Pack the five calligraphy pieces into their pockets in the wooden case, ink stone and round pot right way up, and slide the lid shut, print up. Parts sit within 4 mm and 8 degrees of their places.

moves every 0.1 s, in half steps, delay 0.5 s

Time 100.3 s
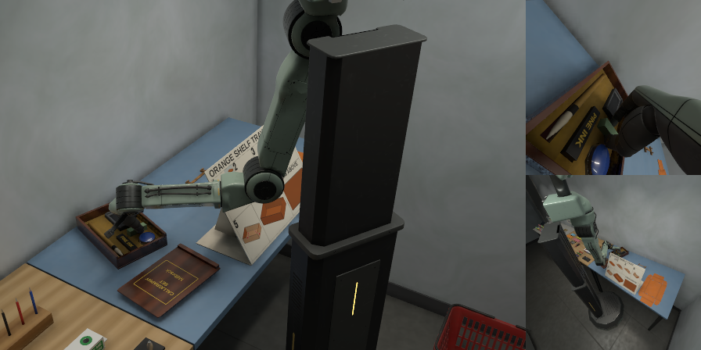C532 R413761592527591532433494574007t518538648i521576650m508554576r487552567e506698561

R501480501
R500464500t501499500
R499454499500504500500t500501500m500498503r500499503
R497448492500518500500t499501500m500499505r500499506
R492448485500532500500m500499509r500499506
R491460484501534499500m500500508r500499507
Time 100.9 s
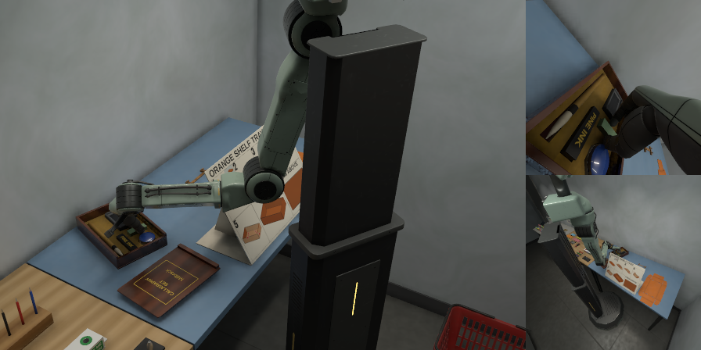C532 R413760592527591532433494574011t519535649i521577650m508554576r487552567e506698561

R492472485501530499500m500500504r500499506
R495480488501526499500m500500503r500498505
R497484492499520499500m500500503
R497488495499514499500m500500504
R498494496500510500500r500500501
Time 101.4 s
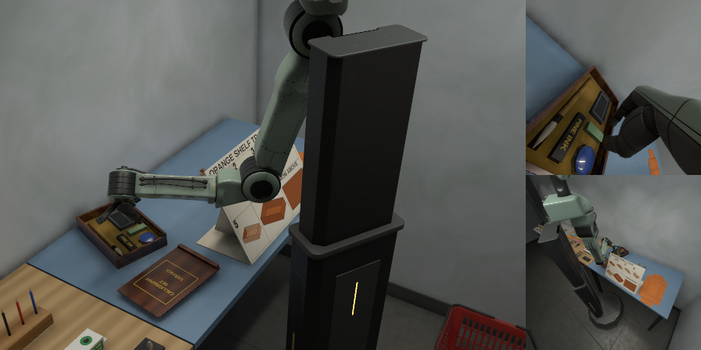C532 R413747590531591527445494583011t519535649i521577650m508553583r487550573e499696560

hold
R500500500
R500498500
hold
hold
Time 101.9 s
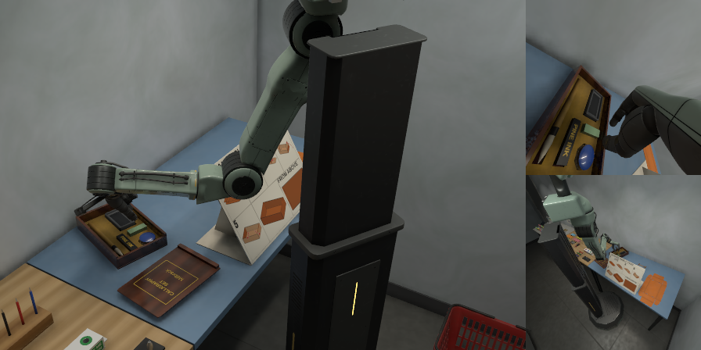C532 R412742587536591521463494593010t519535649i521577650m508552588r487548579e491692558

hold
Rt500499500i499503501
Rt500489502i499514502
Rt500472503i499531502
Rt500461500i499535499
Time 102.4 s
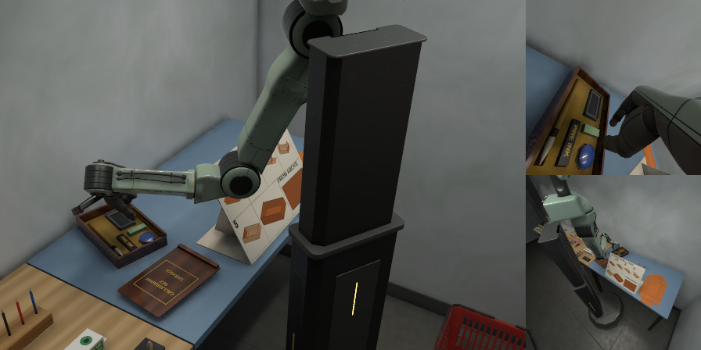C532 R412742587536591520464494593011t519535649i521577650m508552589r487548580e491692558

Rt500464497i500533496
Rt500477496
hold
hold
hold
B498500500
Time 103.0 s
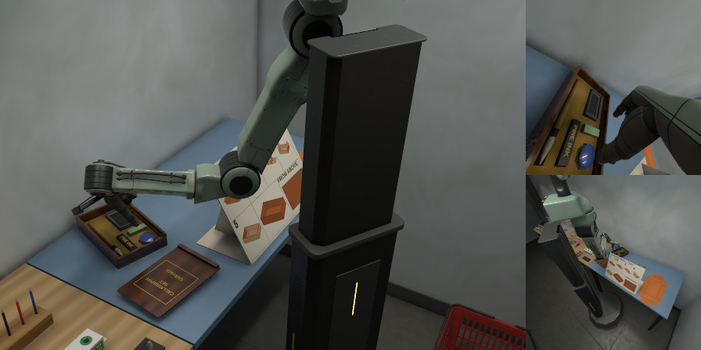C532 R412742587536591520464494593067t519498650i519616651m508553589r487548580e491692558

B491500500
B482500499
B473500497
B464500496
B457500496
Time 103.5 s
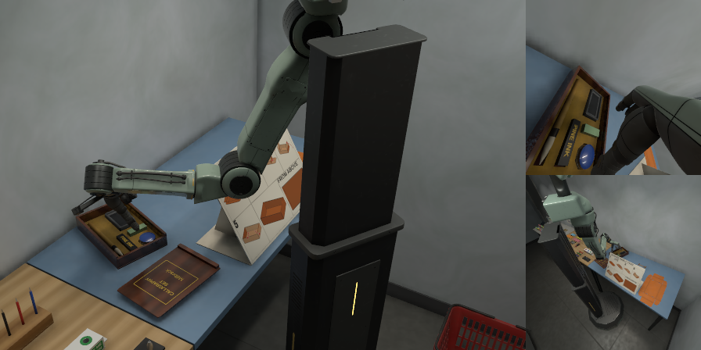C532 R412742586536591520463494593082t519487647i520625648m508553589r487548580e491692558

B451501496
B446501496
B442501498
B440501500
B439501500
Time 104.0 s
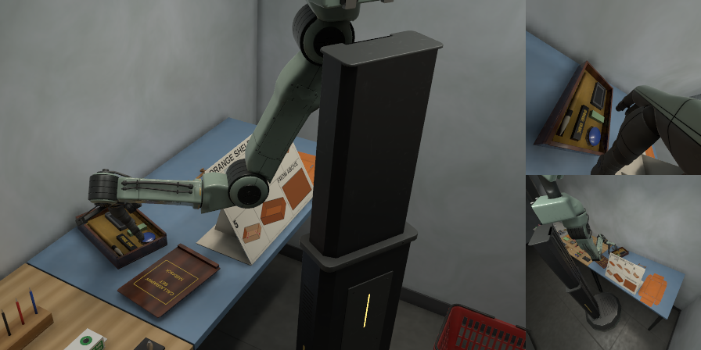C532 R418742574536591520463494593082t519487647i520625648m508553589r487548580e496692548

B441500501
B444500501
B448500500
B453500499
B460500500
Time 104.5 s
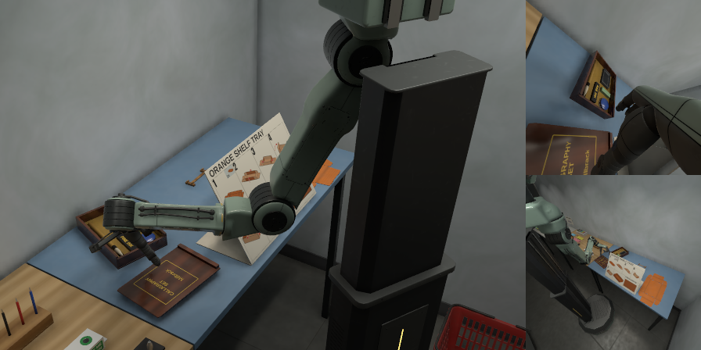C532 R435742545536591520464494593082t519487647i520625648m508553589r487548580e514692516

B468500500
B477500500
B486500500
hold
hold
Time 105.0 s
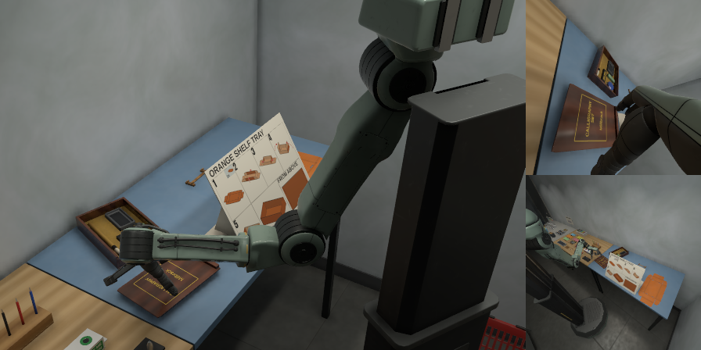C532 R448742520536591521464493593082t519487647i520625648m508553589r487548580e527692492

hold
hold
hold
hold
hold
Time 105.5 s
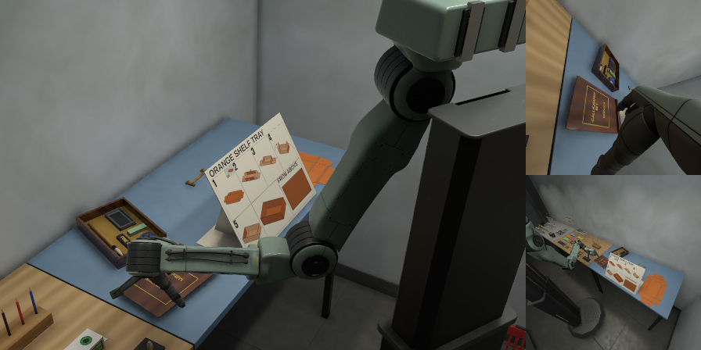C532 R451742515536591520464494593082t519487647i520625648m508553589r487548580e530692486

hold
R500500503t500502501i500498501
R501500511497506503500
R504502522497514506500t500504501i500499500
R504502528496518507500i500497501
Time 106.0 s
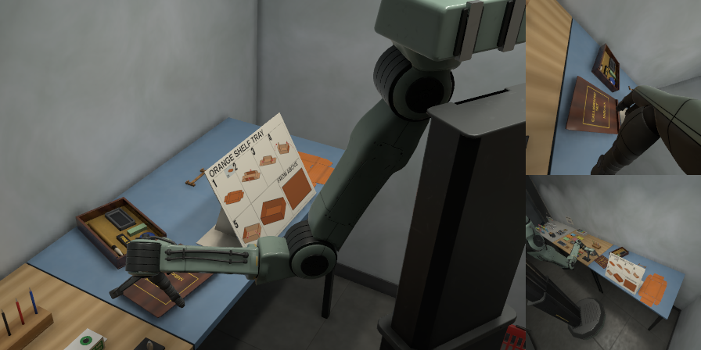C532 R451742514536591520464494593082t519487647i520625648m508553589r487548580e530692486

R503504530495518506500t500504501i500494502r500500499
R503502530495516506500t501500500i500496501r500500499
R503500530497516506500t500502500i500496500r499500500
R504500528497518506500t500502500i500498499r500500501
R504500528497518506500t500504500i500497499
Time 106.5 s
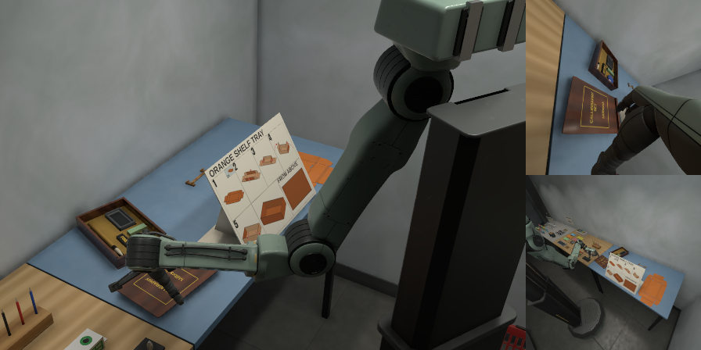C532 R451743518535592517470494595079t519490648i520623649m508553589r487548580e530692487

R503500530499516507500t500507500i500496500
R503500530499516507500t500499501r500500499
R504500528496518507500t500503501i500492501m500500498r500500497
R504500528498518509500t500496499i500497500m499500500r500500499
R504502528498516509500t500502499i500496500r500500501
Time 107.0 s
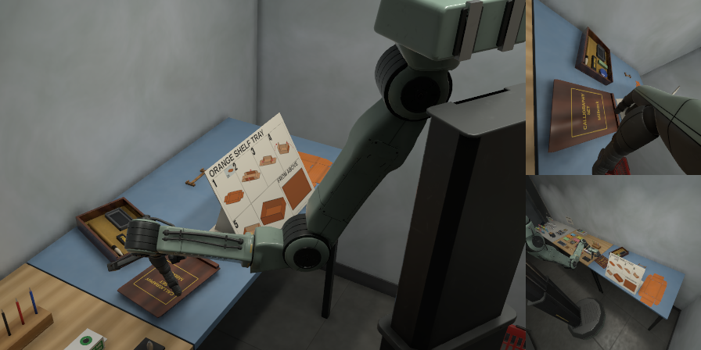C532 R452743526531595506488497599071t519493649i520615650m508553589r486548580e528691492

R506502529499516507500t500504499i500497500
R506500529499518507500t500508499i500496500m500500501
R506500527499518510500t500509500i500496500
R506502527499518510500t500510500i500496500
R506502527500516508500t500501500r500500499
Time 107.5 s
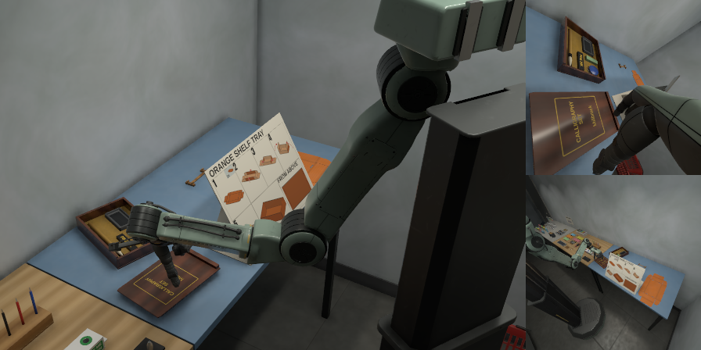C532 R453744534524597499505499600065t520496650i520608650m508553589r487548579e527691495

R506500527500516508500t500504500i500492500m500500497r500500497
R506500527500518508500t500499499i500499499m501500500r501500500
R507502525502518507500t500503499i500497493m500500501r500500501
R507504525500518506500t500504497i500498492
R508506524500520506500t500506495i500497492
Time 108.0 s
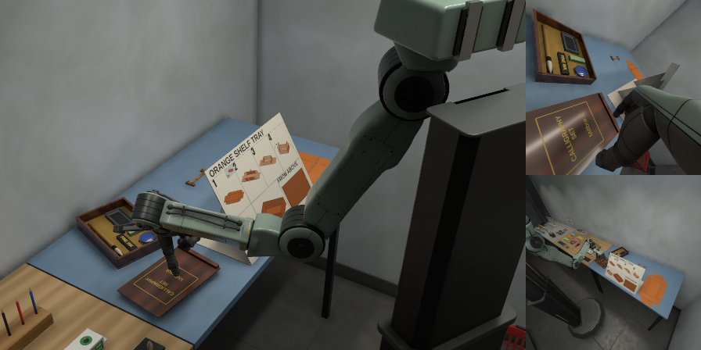C532 R454744541516599495521501598050t520508649i520602650m508552590r487548580e527691498

R508510524502520507500t500507490i500497492
R510514522502518507500t501507489i501496492
R510516522500518506500t500503493i501496492
R510516522500518506500t501504492i501496494
R510518519502518507500t501504492i501496496
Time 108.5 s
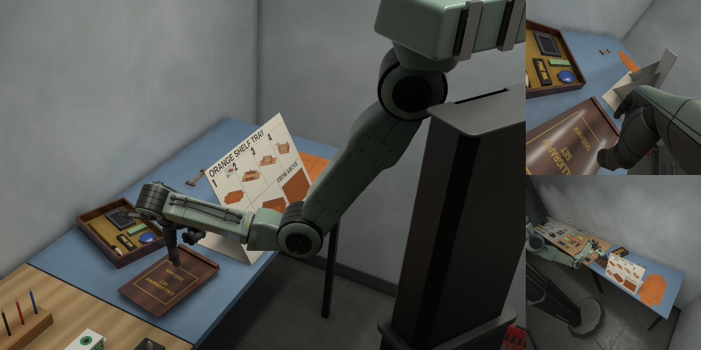C532 R455745547509599493536503593044t520511647i520596643m508552590r487548580e527691501

R509522516502516507500t501504493i501496498
R509524516500516506500t501504497i501496499
R511526518500514506500t501503499i501496500
R511528521500510503500i500495500
R512528522500506503500t500502500
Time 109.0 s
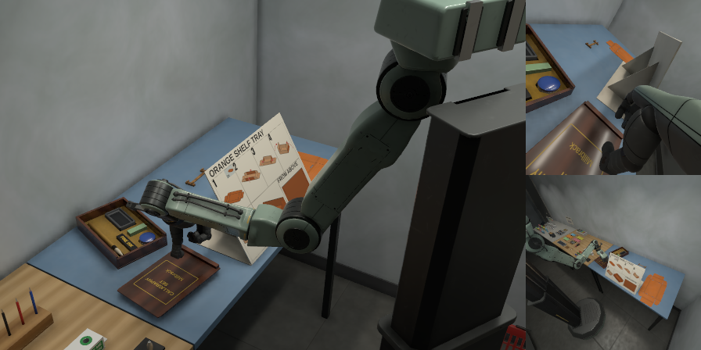C532 R458750554500600494554505584030t521521632i522589631m508553590r487548580e527690504

R512524522t500504500i500497500
R512520516t500505500
R506514511
R503506505t500500499i500498500m500500499
R500502503t500502499i501496499m500500497r500500498
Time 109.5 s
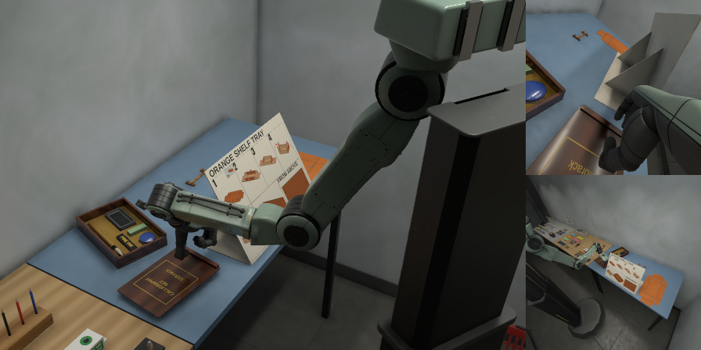C532 R460757559495600494562508578023t522526628i523583630m508553590r487548580e528690507

Rt500501500i500500501m501500500r500500501
Ri500499499r500499500
Ri500502500m500500502r500500501
Ri500501500
R501502501t500501501i500500501
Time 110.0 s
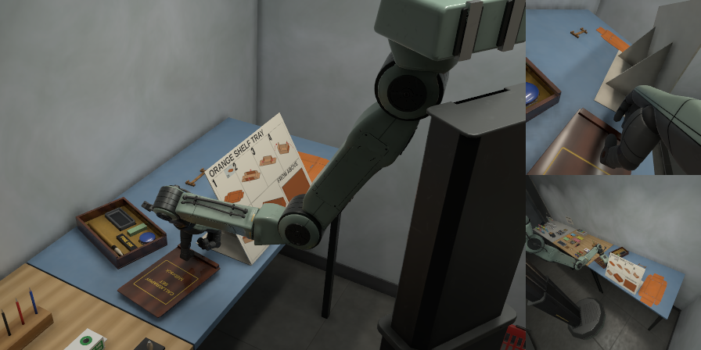C532 R462760562495600494563508578017t522530628i523580630m508552589r487548579e528690508

R503510500t500501500i500499500
R504520501499502499500t500505498i500495498m500500498r500500498
R503522500t500503500i500497500m500500499r500500501
R501520501t500502500i500499500r500500501
R500518500t500507498i501494498m500500498r500500498
R500512500t500501500i500498500m500500501r500500499
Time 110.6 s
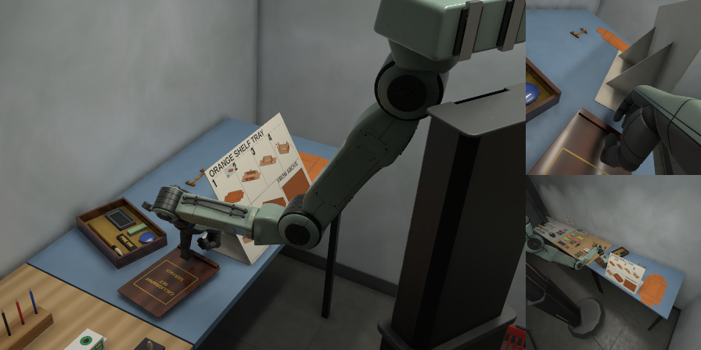C532 R462761562495600494563508578015t522532629i523580631m508552590r487548580e529690508

R500506500i500500501
Rt501504499i501495499m500500499r500500499
R501502499t501512496i502488495m500500496r500500496
Rt501511496
Rt501513495i502488494m500500496r500500497
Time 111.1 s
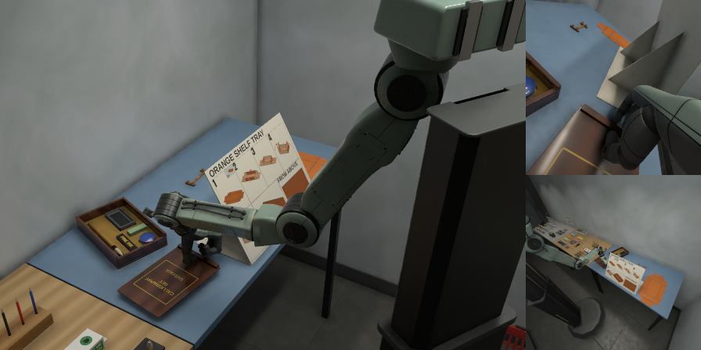C532 R463766562496600494563508577006t522538627i524575629m508552588r487548579e527690508

Rt502514493i503486492m500500496r500500497
Rt502516493i504484492m500500496r500500497
Rt502516492i504482490m500500496r500501497
Rt500516492i499482490m500500496r500501497
Rt504517492r500501497
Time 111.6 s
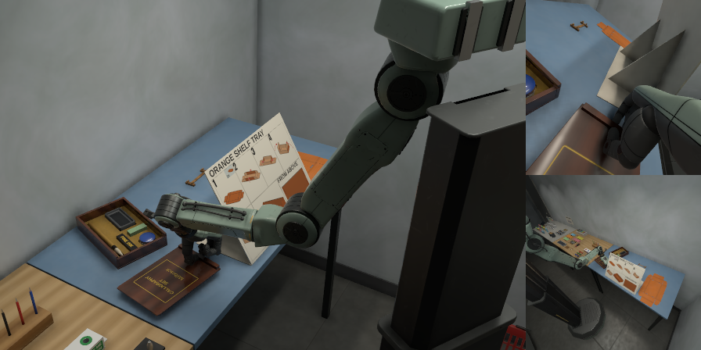C532 R463767562496600494563508577000t523542626i524571629m508552585r487548575e527690508

Ri502481489m500501497r500501497
hold
hold
Rt504518490m500501499r500502499
hold
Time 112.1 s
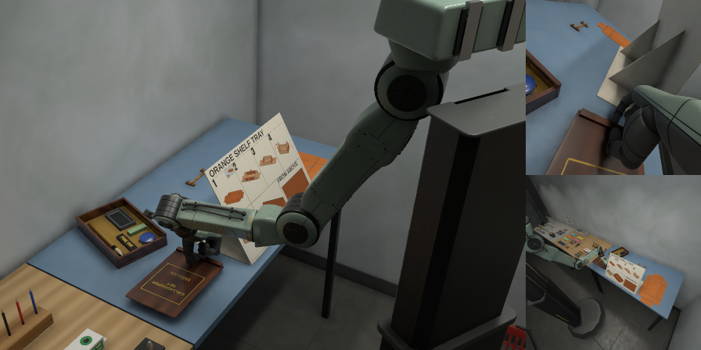C532 R463767562496600494563508577000t522543627i525571631m508552578r487549570e527690508

R500498500
R497484497
R490468493500498500500
R470456489500494500500
R448452486500488500500
R437456486500486500500
R437462489500486500500
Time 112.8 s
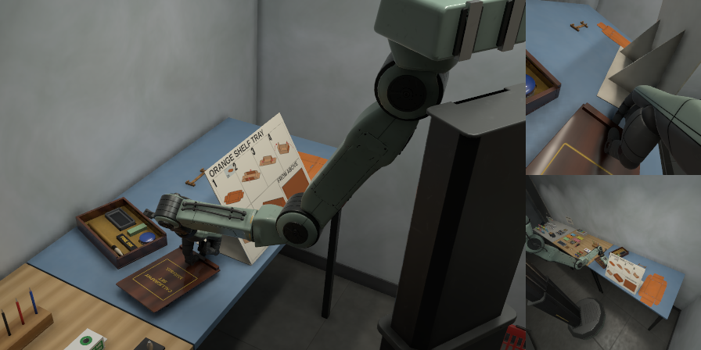C532 R463766562496600494563508577000t522543628i524570631m508554576r487552567e528690508

R447470490499488501500
R461478492499492501500
R476486494499494501500
R484488497
R494494497
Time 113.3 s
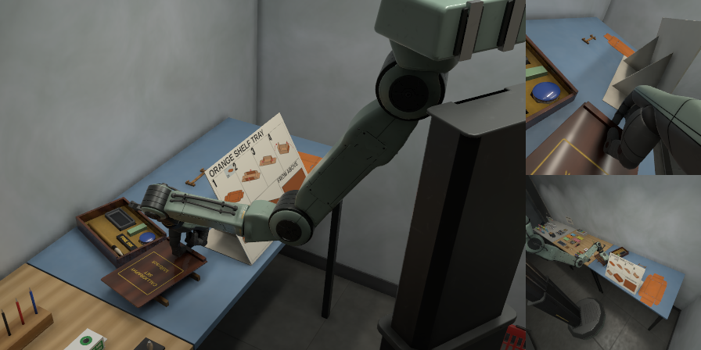C532 R453756559496600494557507582000t523543628i524570631m508554576r487552567e522687508

R497498500
R500500500500498500500
R500498500
hold
hold
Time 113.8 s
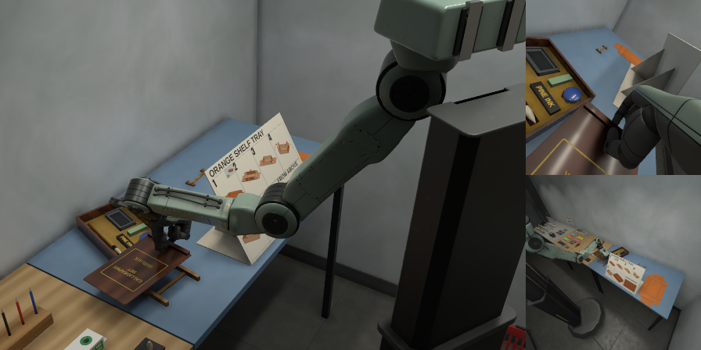C532 R443750557496600493551508586000t523543628i524570631m508554576r487552567e515683508

hold
B505500500
B516500500
B528500500
B538500500
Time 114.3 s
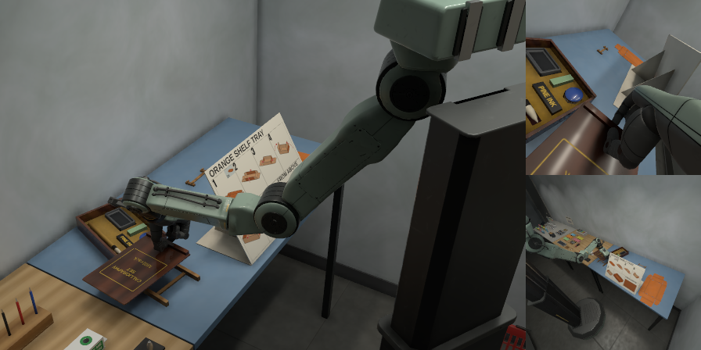C532 R443750557497600494550507586000t523543628i524570631m508554576r487552567e515683508

B546500500
B552500500
B555500500
B555500500
B553500500
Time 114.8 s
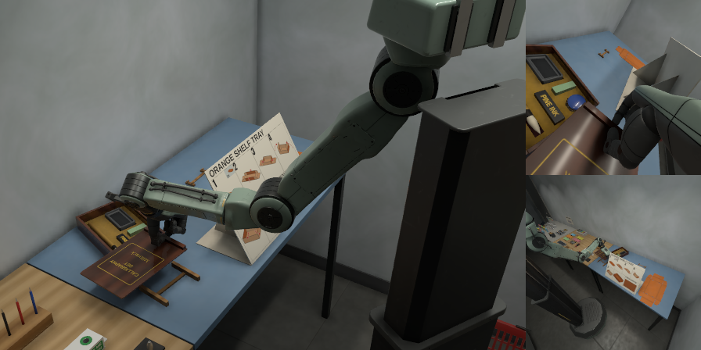C532 R439750564496600494550507586000t523543628i524570631m508554576r487552567e512683513

B548500500
B540500500
B530500500
B519500500
B508500500
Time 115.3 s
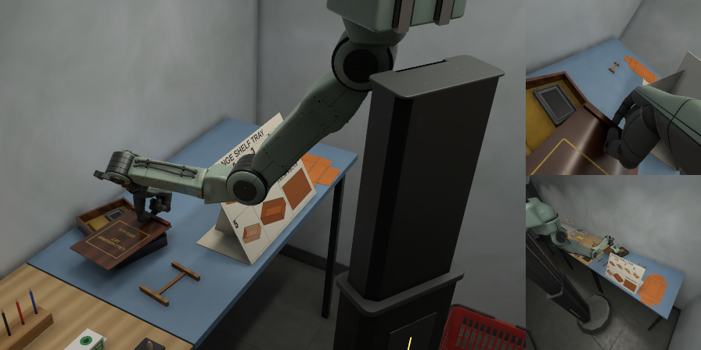C532 R425750590497600494550507586000t523543628i524570631m508554576r487552567e499683538

hold
hold
hold
hold
hold
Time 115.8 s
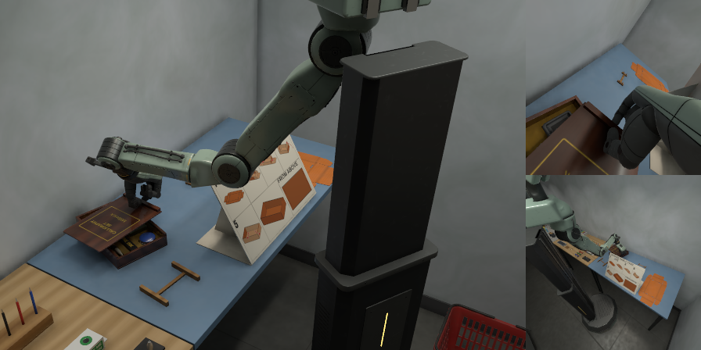C532 R417751606497600493550507586000t523543628i524570631m508554576r487552567e489683556

R499514501500498503500
R499526499502496504500
R499530499502496504500
R499526501
R499520501500500503500
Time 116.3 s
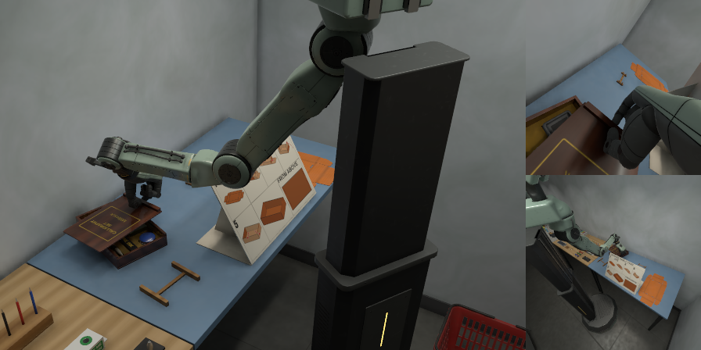C532 R417750605497600494550507586000t523543628i524570631m508554576r487552567e489683556

R499514501t502514493i503486491
Rt500505498i501495497
Rt500499500i500501500
hold
Rt500499500i500501500
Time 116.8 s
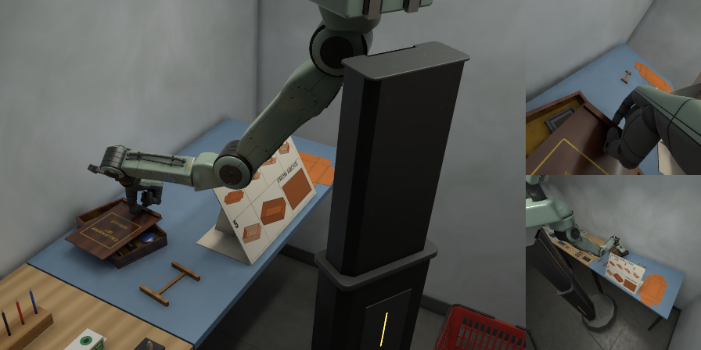C532 R416757606494600495548507587000t523543628i524570631m508554576r487552567e490683555

Rt500499500i500501500
Rt500497500i499503500
Rt500492501i499507499m500499504r500498503
Rt500490500i499509499m500498508r500497507
Ri499508500m500498509r500497508
Rm500499508r500498508
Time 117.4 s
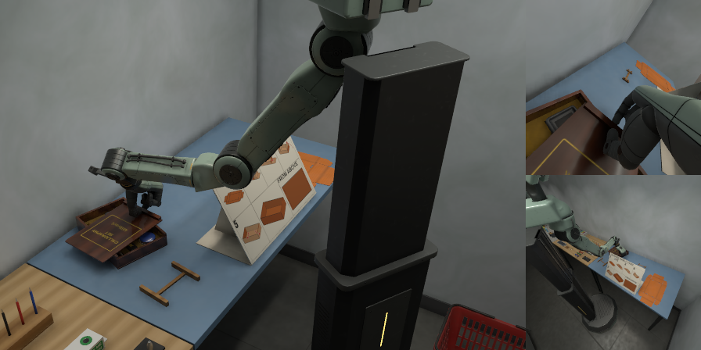C532 R416758606494600495548508587003t523541628i524572631m508554576r487552567e490683556

Ri500501500m500500506
Rr500500504
hold
hold
hold
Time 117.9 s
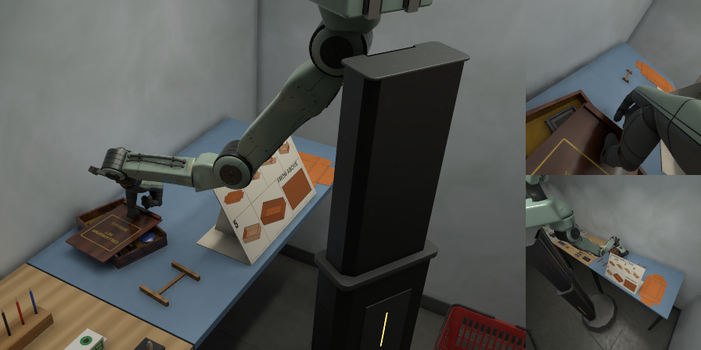C532 R416758606494600495548508587017t523531628i523582631m508552585r487548576e490683556

R500482500m500500501
R500464500500496500500
R496456502501480499500
R490456505500464497500
R488464505500452497500
R486474506501446499500
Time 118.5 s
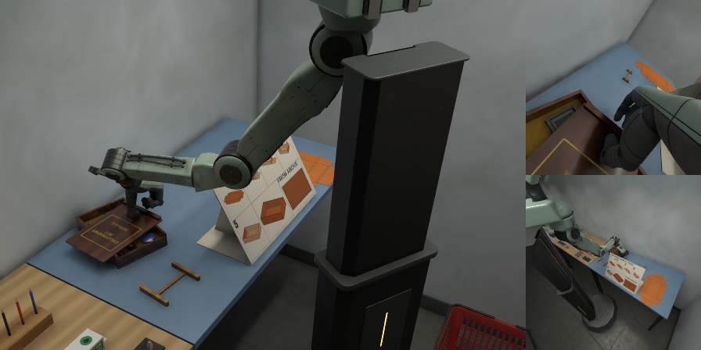C532 R416757606494600495548508587017t523530628i523582630m508552589r487548580e490683555

R486478506503444500500t500501500
R486476506501446501500
R486478506501446501500
R486478506501444501500
R488480505501444501500
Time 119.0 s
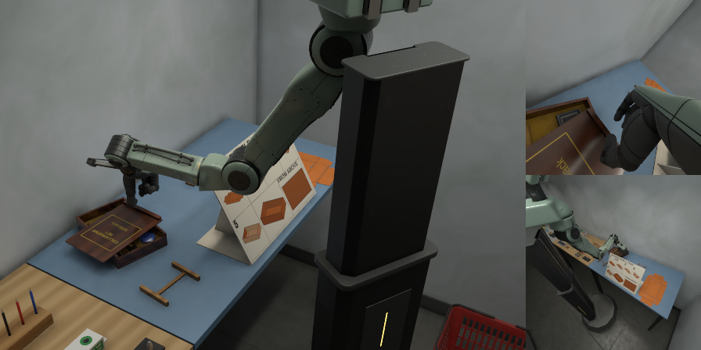C532 R414747606497600493521507598017t523530628i523582630m508552590r487548580e495687554

R488478505503446503500
R490480505503446503500
R490482505501444501500
R490486505501444501500
R493488505501444501500
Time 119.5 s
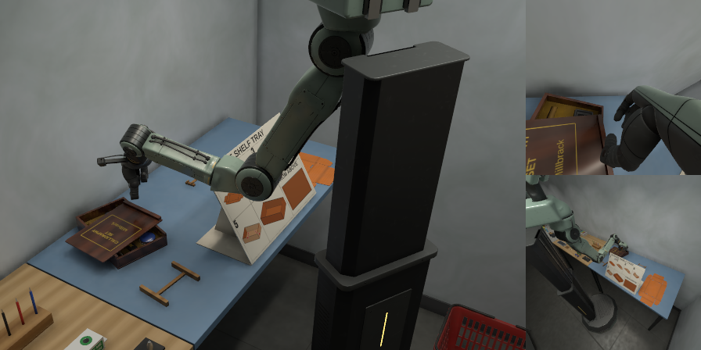C532 R410741608501600495468505595017t523531628i523582630m508552590r487548580e503691554

R496492504501444501500
R496494504501446501500
R499498504499446501500
R500500503496444502500
R503506503495444503500
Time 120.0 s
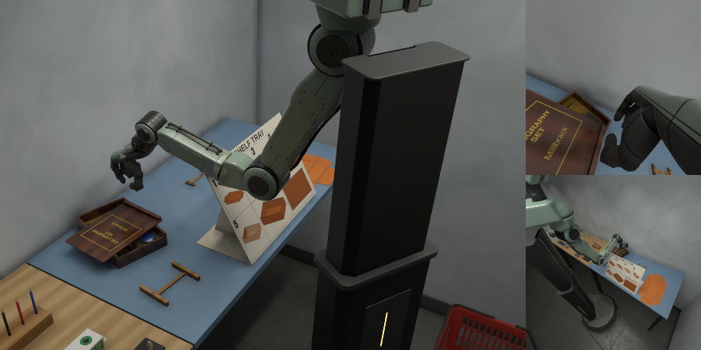C532 R407736610502600498425503566017t523531628i523582630m508552590r487548580e508692557

R503510503495446503500
R504512501492446503500i500499500
R508516500492444503500
R513522498493444505500
R515526495493446507500
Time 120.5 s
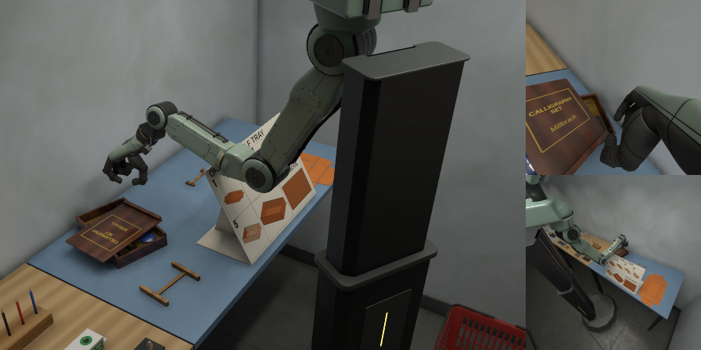C532 R407735610501600498401501513017t523531628i523582630m508552590r487548580e507690565

R518530492493446510500
R521532492495448514500
R521532492495454514500
R519530493496462513500
R515528492498472511500
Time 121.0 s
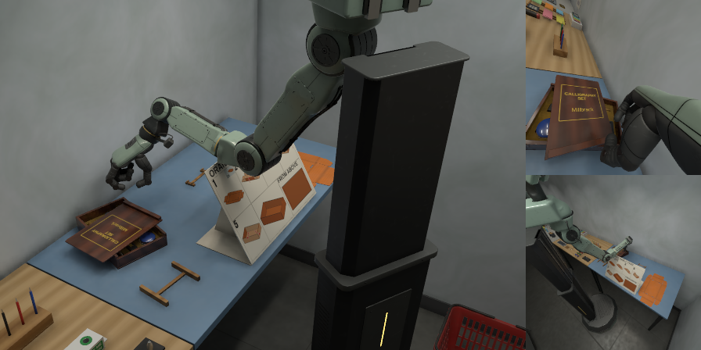C532 R409740610499600492408496462016t523531628i523581630m508552590r487548580e502684575

R511528494499480507500
R507524498500488503500
R503518500
hold
R500502500500500500500
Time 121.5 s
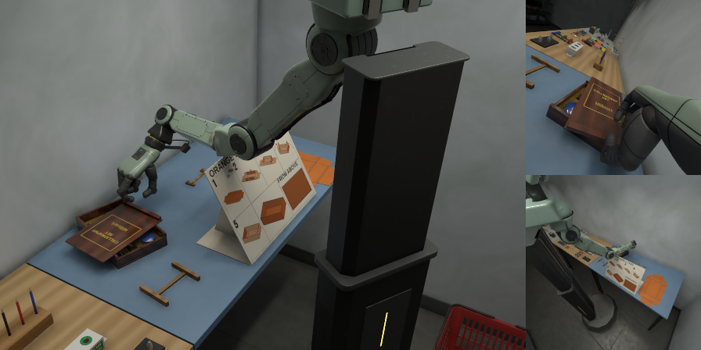C532 R414749607491599486431484430016t523531628i523581630m508552590r487548580e498678583

hold
hold
R499510501t499501500i500499500
R499518501i500498500
R499520501t500507498i501493498m500500497r500500498
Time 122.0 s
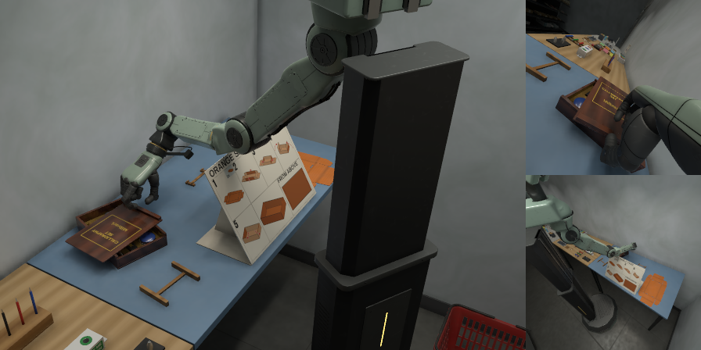C532 R415753607490598486435483426016t523531628i523581630m508552590r487548580e496676585

R500518500t500502500i500498500m500501500r500500501
R500514500t500503501i500497501r500500501
R500512500t500501501i500499501m500500502r500500501
R500508500t500502500
Rt501502498i501496498m500500499r500500498
Rt501506497i502492497m500499496r500500496
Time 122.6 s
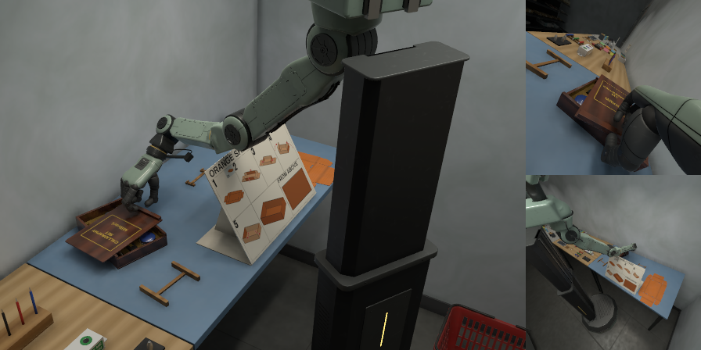C532 R414756607490598485435483426013t522533628i523579630m508552589r487548579e494674587

Rt501508497i502490497
R500500500t501512495i502488495m500500496r500500496
Rt501512495i502489495m500500496r500500497
Rt501512494m500500496r500500497
Rt501515494i502486494m500500496r500501497
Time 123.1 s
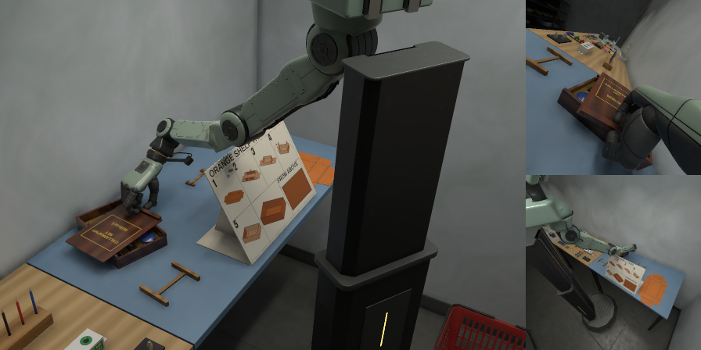C532 R414759607490598486435483426006t523538628i524574629m508552589r487548579e493672588

Rt501515493i501485493m500500496r500501497
Rm500500496r500501497
Rt502516492i503485492m500500497r500501497
hold
R500500500m500501498r500501498
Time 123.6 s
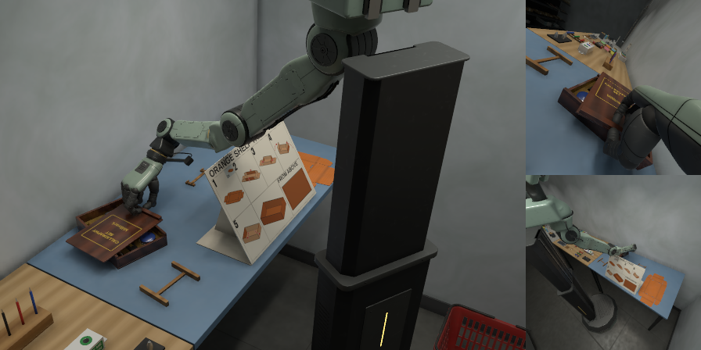C532 R414759607490598486435483426000t523542627i526570629m508552582r487549573e493672588

R500484500500500503500
R499466499
R500452492500502500500m500501499r500501499
R498444485500506497500
R499444477500510497500
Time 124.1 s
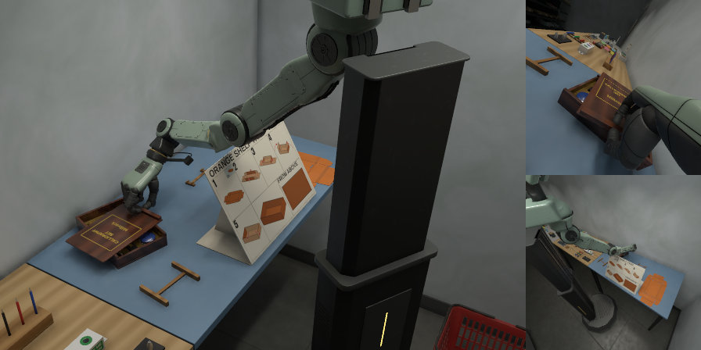C532 R414759607490598486435483426000t522542628i524570630m508552578r487550569e493672588

R498446469500512497500
R499448462500514497500
R501448460499518499500
R505452456499524499500
R509458451499528499500
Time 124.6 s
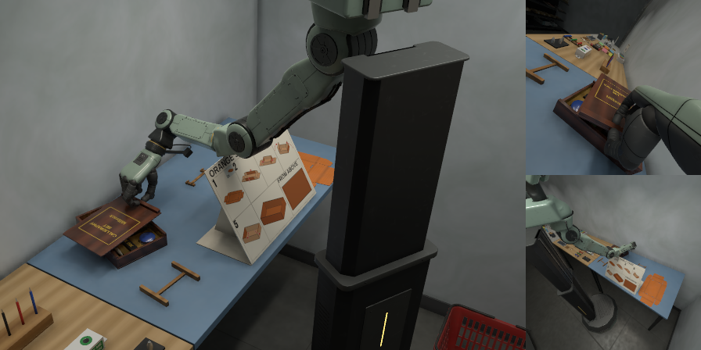C532 R414747605490599487433484428000t522542628i524570630m508554576r487552567e500681580

R513466450499532501500
R514474448499534504500
R516484450499534504500
R519490449500534503500
R520494451500536503500
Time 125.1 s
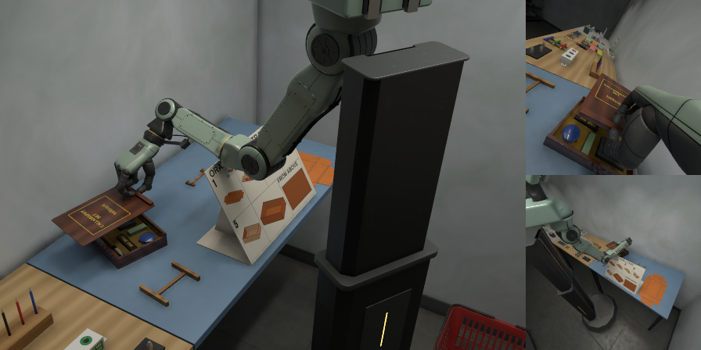C532 R415734594491599489420486441000t522542628i525570630m508554576r487552567e509690567

R521498449500536503500
R521500449500536503500
R524504449500536503500
R527506449500534503500
R528508448500534500500
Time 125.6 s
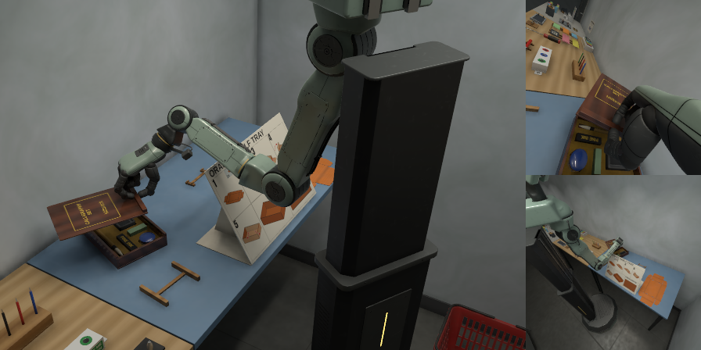C532 R418728581486599493407485467000t522542628i525570630m508554576r487552567e522697554

R528512445500536500500
R530516446500536500500
R533518446497534500500
R534518444497534500500
R535522446500534500500
